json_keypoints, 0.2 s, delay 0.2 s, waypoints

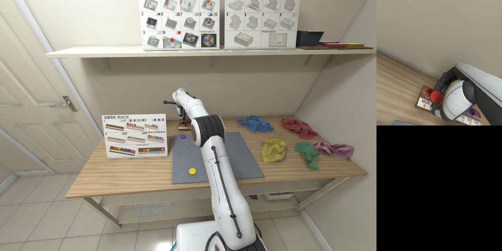R 879 122 127, -1 0 -100, 98 -22 -1, 37, tips 21 36 176, 34 94 178, 9 94 177, -14 60 80, -31 59 72. Base. Camera 28 149 736, 77 -7 -63, -9 -100 0
{"arm": {"points": [880.0, 123.0, 247.0, 850.7, 128.8, 127.3, 906.4, 116.2, 126.7], "thumb": [20.8, 35.6, 176.0], "index": [33.6, 93.8, 177.9], "middle": [9.2, 94.2, 177.4], "ring": [-13.8, 60.0, 79.6], "little": [-31.0, 59.4, 72.4]}, "base": [0.0, 0.0, 0.000]}

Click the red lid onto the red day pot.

{"arm": {"points": [912.1, 124.5, 215.9, 891.6, 129.4, 95.8, 933.6, 119.9, 96.0], "thumb": [21.8, 41.0, 175.0], "index": [33.1, 90.9, 177.3], "middle": [9.2, 91.3, 176.5], "ring": [-14.0, 60.4, 79.2], "little": [-30.5, 59.4, 72.3]}, "base": [-0.1, -0.1, -0.001]}
